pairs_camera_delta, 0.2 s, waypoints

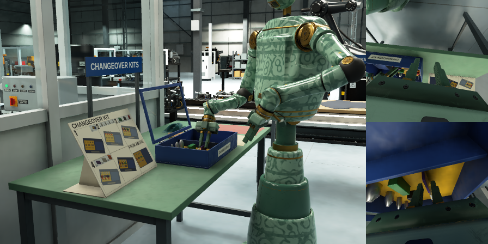R 102 118 1879, -21 93 -32, 91 7 -41, 20. L 269 69 1546, -40 81 42, -56 15 -82, 37. Base. Camera 504, -1 -98 -17

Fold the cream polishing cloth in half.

R: position x=+1 y=-25 z=-4 rotation rx=-0.1 ry=+0.0 rz=+0.0 | L: position x=+0 y=+0 z=+0
